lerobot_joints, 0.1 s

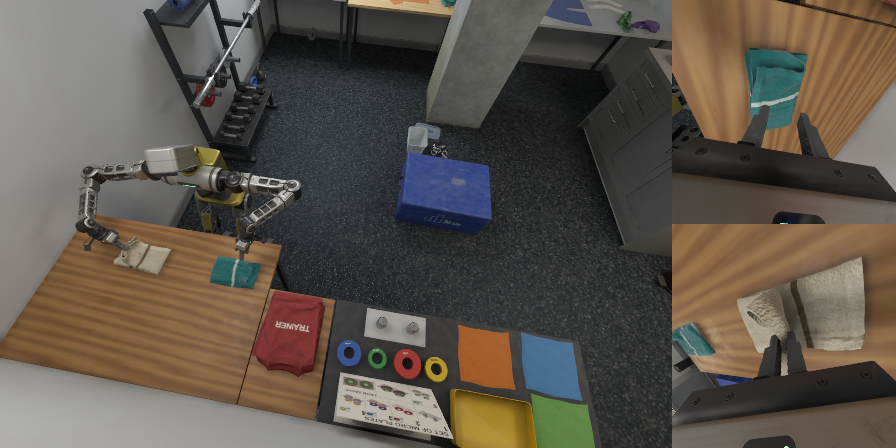R joints 85 77 -89 103 -71 70 -152, 424 -314 937, 10 42 -90, -10 -90 -43, 9. L joints 84 95 -77 129 -88 71 -62, 370 333 1000, 37 -19 -91, 91 -9 40, 40. Torso joints 401. Base. Camera 859 854 2361, -48 -6 -87, -17 98 2
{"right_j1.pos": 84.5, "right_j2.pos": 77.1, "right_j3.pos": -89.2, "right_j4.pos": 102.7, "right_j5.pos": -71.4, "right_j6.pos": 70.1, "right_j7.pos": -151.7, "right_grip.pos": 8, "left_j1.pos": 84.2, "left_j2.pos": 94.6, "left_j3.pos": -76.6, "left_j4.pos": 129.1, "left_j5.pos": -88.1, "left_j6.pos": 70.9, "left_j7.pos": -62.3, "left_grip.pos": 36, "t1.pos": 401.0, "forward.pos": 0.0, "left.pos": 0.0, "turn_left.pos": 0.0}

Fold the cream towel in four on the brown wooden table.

{"right_j1.pos": 81.3, "right_j2.pos": 78.6, "right_j3.pos": -89.7, "right_j4.pos": 98.6, "right_j5.pos": -67.6, "right_j6.pos": 68.0, "right_j7.pos": -158.8, "right_grip.pos": 5, "left_j1.pos": 84.2, "left_j2.pos": 94.6, "left_j3.pos": -76.6, "left_j4.pos": 129.1, "left_j5.pos": -88.1, "left_j6.pos": 70.9, "left_j7.pos": -62.3, "left_grip.pos": 36, "t1.pos": 401.0, "forward.pos": -0.1, "left.pos": 0.0, "turn_left.pos": 0.0}
